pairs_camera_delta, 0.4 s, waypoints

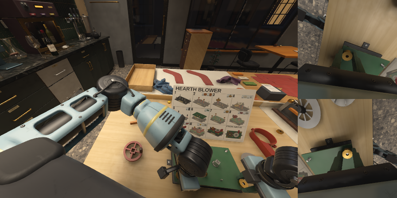R 363 325 380, 0 76 65, -10 65 -75, 27. L 122 309 401, 0 76 65, -3 -65 76, 27. Base. Camera 562, 0 -76 -65

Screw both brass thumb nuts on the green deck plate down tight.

R: position x=+0 y=-1 z=-1 rotation rx=+0.0 ry=+21.5 rz=+18.6 grip=-10 | L: position x=+1 y=-2 z=-1 rotation rx=+0.7 ry=+21.9 rz=+18.4 grip=-10 | base forward=+0 left=+0 turn_left=+0.0
